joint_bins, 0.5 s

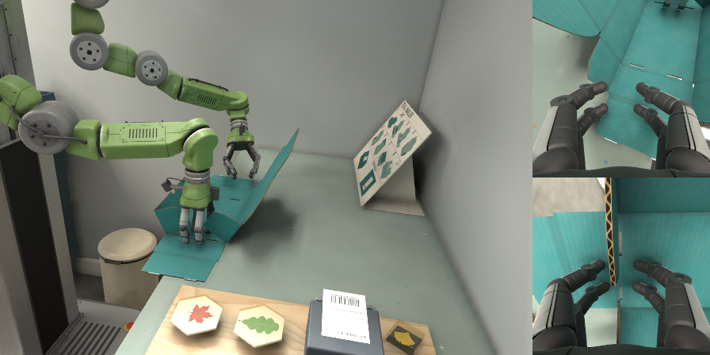R joints -18 -10 45 57 36 -113 -34, 466 -74 836, 1 -1 -100, 1 100 -1, 38, tips 19 -29 146, 18 24 144, -18 24 145, -18 -26 145. L joints 30 -6 68 12 74 -101 9, 513 252 873, 25 -64 -73, -95 -30 -6, 40, tips 18 28 146, 18 -28 146, -18 -28 146, -18 27 146. Torso joints 805. Base. Camera 727 -888 1381, -11 91 -41, 99 15 7

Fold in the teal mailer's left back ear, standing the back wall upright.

128 127 128 128 128 128 128 88 128 128 128 128 128 128 128 128 128 128 128 128 129 213 51 98 134 157 162 81 128 128 128 128 128 128 128 128 128 128 128 128 128 128 128 128
